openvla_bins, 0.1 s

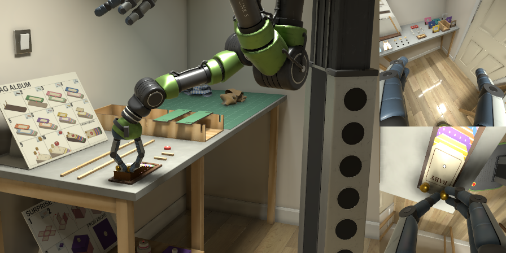R -187 120 1599, 1 97 23, 100 -2 6, 7, tips 0 -12 145, 12 12 146, -12 11 146. L -141 -216 984, -73 64 -23, -47 -22 85, 126, tips 0 75 145, 12 -74 147, -12 -74 147. Base. Camera 547, 0 -97 -24

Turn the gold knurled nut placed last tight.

128 128 128 128 160 135 0 128 128 128 128 128 128 128 128 128 128 128 128 128 128 128 255 128 128 128 128 128 128 128 128 128 128 128 128
